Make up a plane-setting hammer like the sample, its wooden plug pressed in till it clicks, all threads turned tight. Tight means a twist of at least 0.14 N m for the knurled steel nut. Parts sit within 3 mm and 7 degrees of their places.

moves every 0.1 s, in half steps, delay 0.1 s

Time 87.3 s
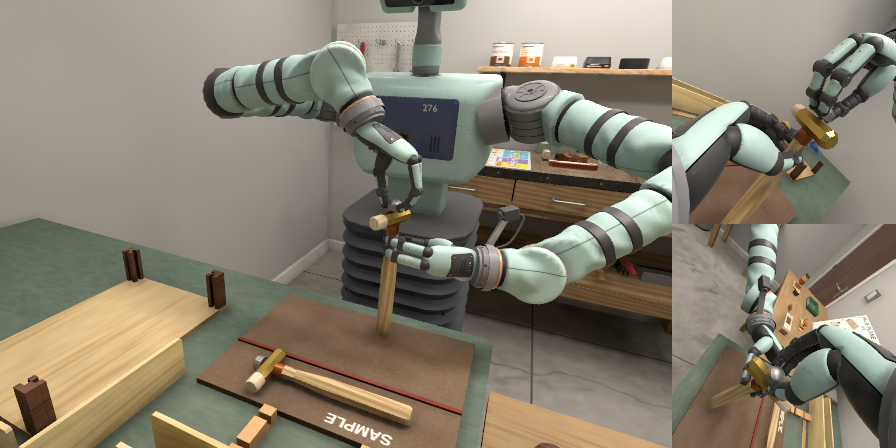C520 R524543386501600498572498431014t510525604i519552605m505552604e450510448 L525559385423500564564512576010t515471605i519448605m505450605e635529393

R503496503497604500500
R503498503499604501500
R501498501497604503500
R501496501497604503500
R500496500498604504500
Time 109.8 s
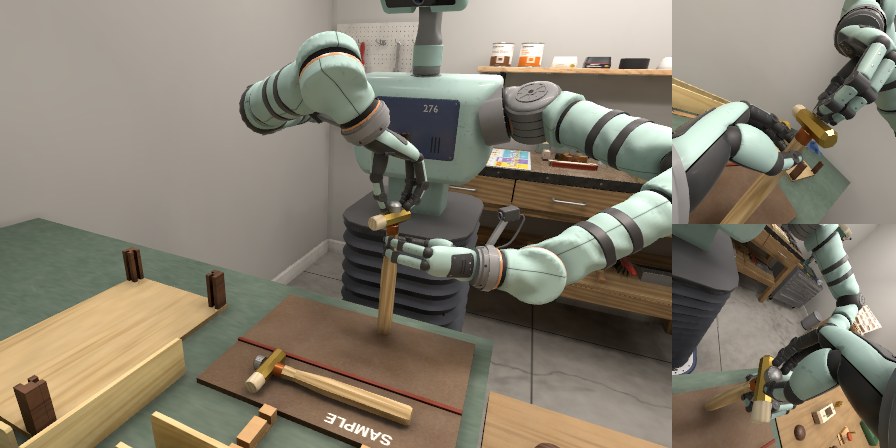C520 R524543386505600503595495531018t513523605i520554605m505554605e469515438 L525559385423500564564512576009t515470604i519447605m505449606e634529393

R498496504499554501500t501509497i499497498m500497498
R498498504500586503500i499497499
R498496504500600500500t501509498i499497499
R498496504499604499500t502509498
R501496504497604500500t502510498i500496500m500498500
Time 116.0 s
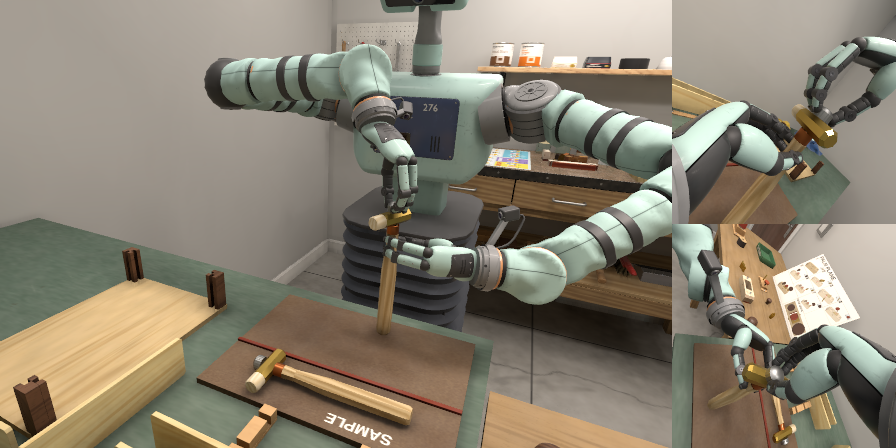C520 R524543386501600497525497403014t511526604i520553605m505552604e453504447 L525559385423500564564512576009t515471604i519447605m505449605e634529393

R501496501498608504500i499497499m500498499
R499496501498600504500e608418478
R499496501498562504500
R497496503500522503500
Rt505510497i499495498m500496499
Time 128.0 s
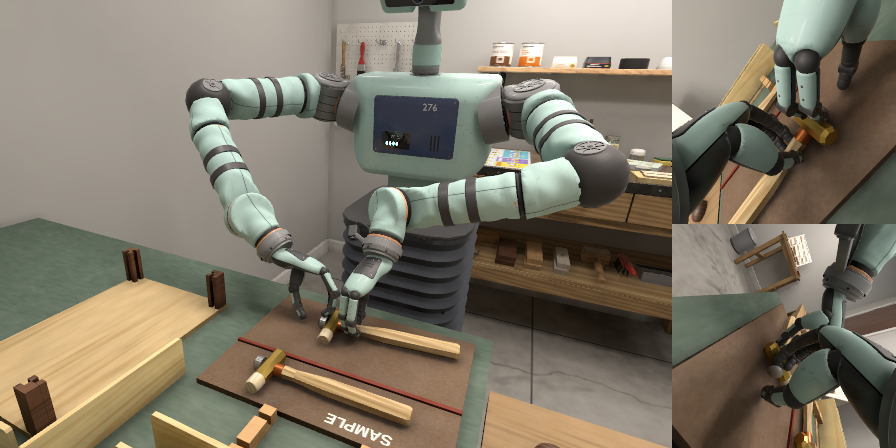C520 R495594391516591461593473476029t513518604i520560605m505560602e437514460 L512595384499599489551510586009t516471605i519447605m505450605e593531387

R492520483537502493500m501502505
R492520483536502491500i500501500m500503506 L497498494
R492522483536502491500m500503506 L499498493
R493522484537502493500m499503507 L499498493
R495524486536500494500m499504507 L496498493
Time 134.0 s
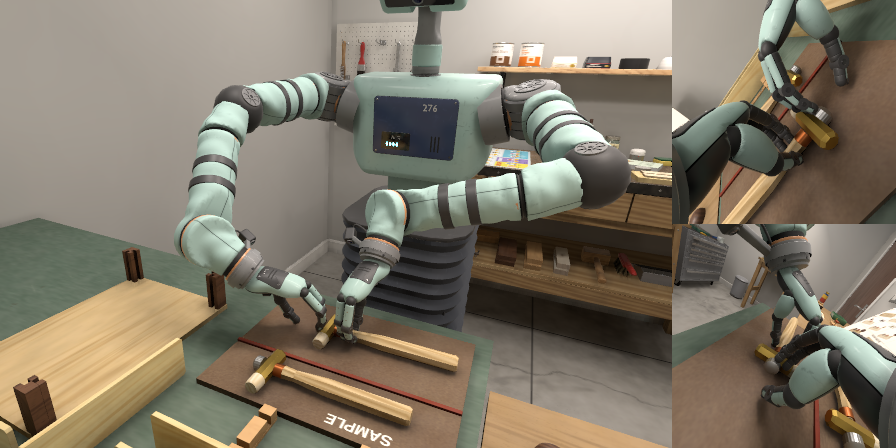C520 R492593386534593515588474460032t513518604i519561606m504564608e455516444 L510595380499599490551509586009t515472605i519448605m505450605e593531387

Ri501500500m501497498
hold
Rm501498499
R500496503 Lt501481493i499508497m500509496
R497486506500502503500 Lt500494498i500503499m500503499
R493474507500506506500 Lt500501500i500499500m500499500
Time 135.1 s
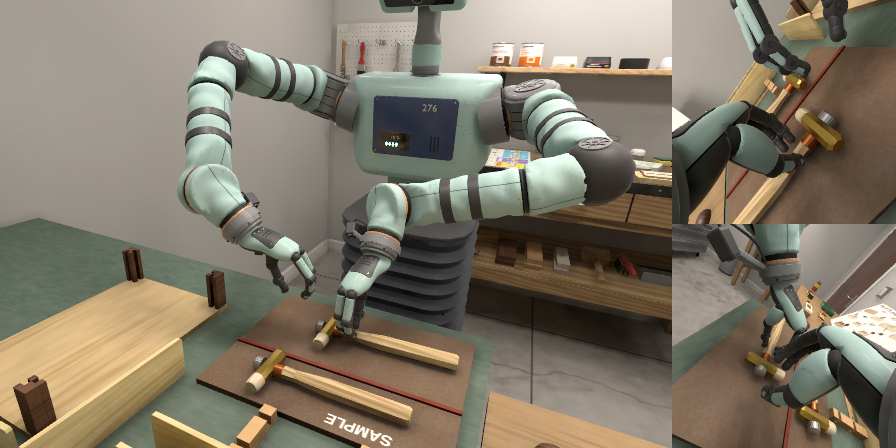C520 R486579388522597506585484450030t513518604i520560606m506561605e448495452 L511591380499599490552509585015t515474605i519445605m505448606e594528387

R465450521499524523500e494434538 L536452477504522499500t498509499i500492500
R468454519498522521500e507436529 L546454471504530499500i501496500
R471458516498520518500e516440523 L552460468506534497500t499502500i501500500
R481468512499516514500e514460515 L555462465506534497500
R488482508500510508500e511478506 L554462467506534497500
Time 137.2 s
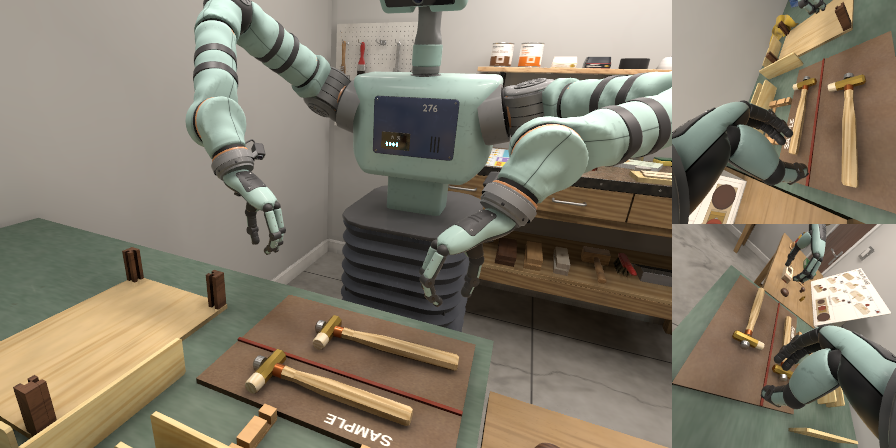C520 R474564394500600500571500430030t513518604i520560606m506561605e449472464 L540565361500600500594500535035t513485605i520437605m506437606e630504391

done
